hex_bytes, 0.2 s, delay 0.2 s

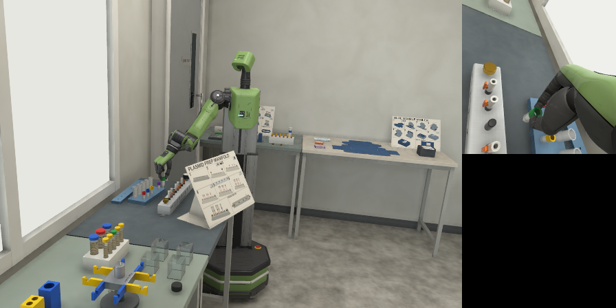R -310 667 2003, -2 100 3, -72 1 -69, 5, tips 15 32 124, 16 59 126, 7 45 63, -10 43 56. Base. Camera 803, 1 25 97, 100 -6 0

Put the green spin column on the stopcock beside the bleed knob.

95F89378D8058016D9FFF800800800800800800800800800800800800800800800
